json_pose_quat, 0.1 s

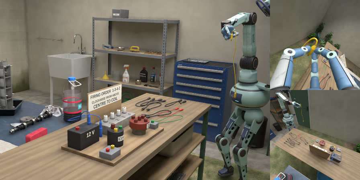R 498 358 1404, 48 84 -24, 86 -50 -2, 6, tips 0 -21 146, 5 2 146, -6 2 146. Base. Camera 1791 2000 1491, -34 -91 -24, -94 35 3
{"arm": {"position": [0.498, 0.358, 1.404], "rotation": [0.316, -0.685, -0.387, -0.530], "gripper": 0.006, "thumb": [0.000, -0.021, 0.146], "index": [0.005, 0.002, 0.146], "middle": [-0.006, 0.002, 0.146]}, "base": [0.000, 0.000, 0.000]}

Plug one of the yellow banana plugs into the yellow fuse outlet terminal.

{"arm": {"position": [0.498, 0.359, 1.404], "gripper": 0.011, "thumb": [0.000, -0.008, 0.140], "index": [-0.014, -0.008, 0.133], "middle": [0.014, -0.008, 0.133]}, "base": [-0.003, 0.020, -0.034]}
